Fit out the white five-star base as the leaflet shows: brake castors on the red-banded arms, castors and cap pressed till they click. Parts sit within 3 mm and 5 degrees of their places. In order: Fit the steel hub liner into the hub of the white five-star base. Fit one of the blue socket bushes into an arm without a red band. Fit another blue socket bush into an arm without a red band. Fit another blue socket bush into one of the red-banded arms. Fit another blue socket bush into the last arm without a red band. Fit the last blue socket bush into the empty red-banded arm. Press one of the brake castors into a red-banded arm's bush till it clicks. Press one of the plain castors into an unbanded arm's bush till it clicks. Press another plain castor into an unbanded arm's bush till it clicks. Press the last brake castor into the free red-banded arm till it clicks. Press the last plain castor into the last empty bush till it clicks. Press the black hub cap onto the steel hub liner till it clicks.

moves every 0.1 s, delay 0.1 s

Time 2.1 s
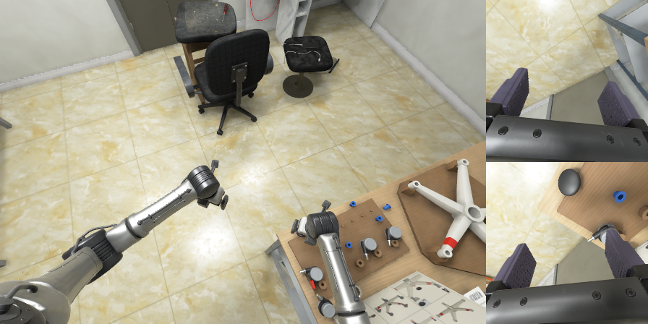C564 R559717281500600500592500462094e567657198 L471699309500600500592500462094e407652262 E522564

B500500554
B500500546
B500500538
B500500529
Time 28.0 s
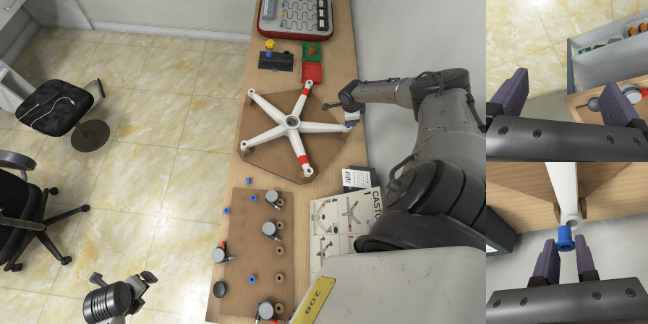C566 R617703385537593495514500599023e611600333 L420699229500600500563500578094e449652153 E448566

R510503503
R511504503
R509504503
R505505502
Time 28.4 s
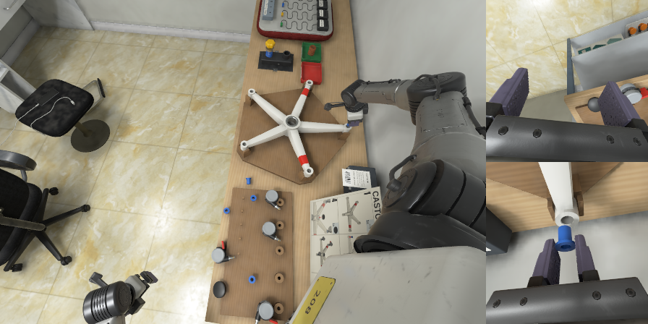C566 R621704386537593494514501599023e610602332 L420699229500600500563500578094e449652153 E448566

R501506502
R500506501
R500505500
R500505500500499499500
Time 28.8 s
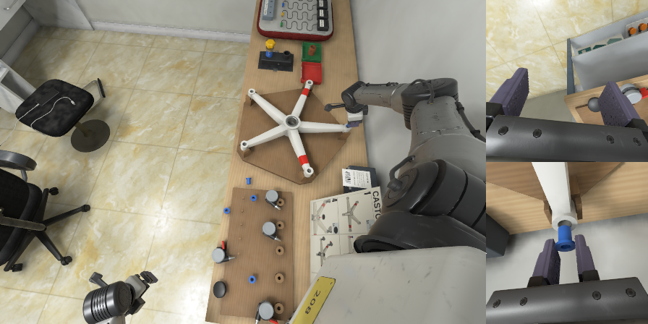C566 R622707387537593494514500599023e609606332 L420699229500600500563500578094e449652153 E448566

R500506500
R500507499500500500500
R500507500
R500508499
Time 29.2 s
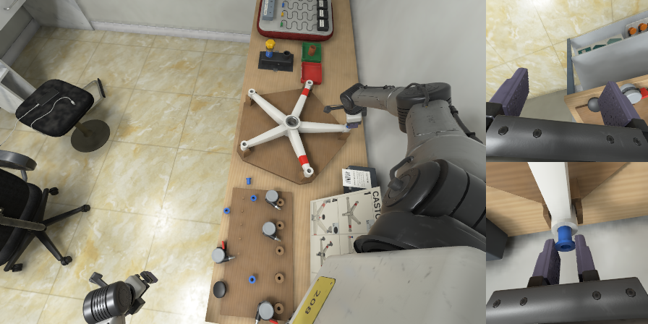C566 R622709387538593495513500599023e607609331 L420699229500600500563500578094e449652153 E448566

R500508499
R500505500
hold
hold
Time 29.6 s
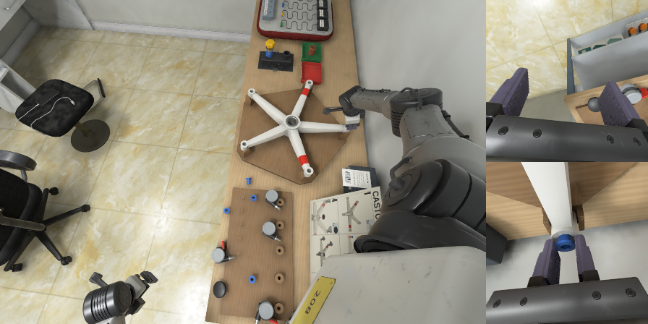C566 R622712387538592495513500599023e605612331 L420699229500600500563500578094e449652153 E448566

hold
hold
hold
R501499500
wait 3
R501500500500500500513
hold
